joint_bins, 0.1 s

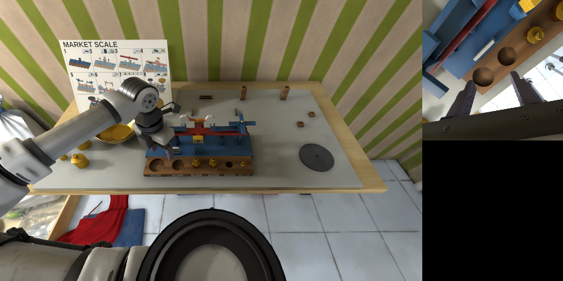R joints -91 98 85 130 80 88 -9, 571 157 109, 0 -1 -100, -50 -87 1, 60. Torso joints 651. Base. Head 0 52. Camera 245 0 585, 61 0 -79, 0 -100 0

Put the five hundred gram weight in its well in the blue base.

122 128 130 118 129 128 125 138 128 128 128 128 128 128
